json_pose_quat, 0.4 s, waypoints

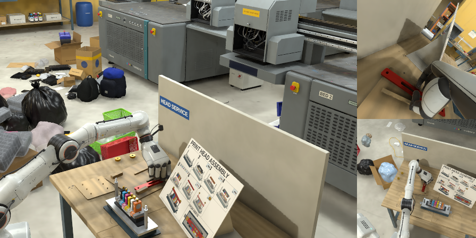R 777 220 12, 0 0 -100, 31 -95 0, 0, tips 25 51 151, 26 83 153, 9 61 101, -14 57 90, -30 56 81. Base. Camera 229 -1426 1055, 33 86 -39, 94 -35 3
{"arm": {"position": [0.777, 0.220, 0.012], "rotation": [0.001, 0.987, 0.158, 0.000], "gripper": 0.000, "thumb": [0.025, 0.051, 0.151], "index": [0.026, 0.083, 0.153], "middle": [0.009, 0.061, 0.101], "ring": [-0.014, 0.057, 0.090], "little": [-0.030, 0.056, 0.081]}, "base": [0.000, 0.000, 0.000]}

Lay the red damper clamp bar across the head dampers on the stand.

{"arm": {"position": [0.777, 0.221, 0.011], "gripper": 0.012, "thumb": [0.024, 0.042, 0.154], "index": [0.025, 0.091, 0.156], "middle": [0.009, 0.061, 0.106], "ring": [-0.014, 0.057, 0.094], "little": [-0.030, 0.056, 0.085]}}
